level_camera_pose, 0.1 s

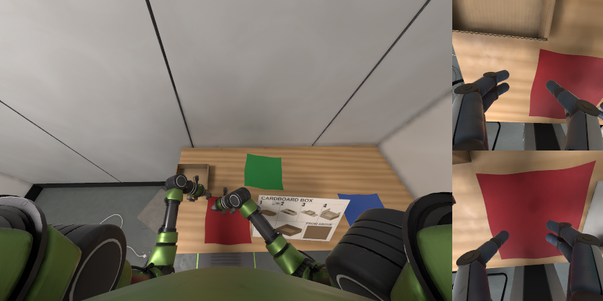R -11 870 196, 1 100 0, 100 -1 1, 60, tips 0 -40 146, 12 38 147, -12 38 147. L -147 861 258, 2 100 0, 100 -2 0, 60, tips 0 39 145, 12 -38 146, -12 -38 146. Base. Camera 971, 0 83 56, 100 0 0
R497718299501600500600499501060t500500500i500500500m500500500 L463715314502600500600498500060t500500500i500500500m500500500 B500500500

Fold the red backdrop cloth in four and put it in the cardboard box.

R501720288501600500600499501061 L474719315503600500600497500061
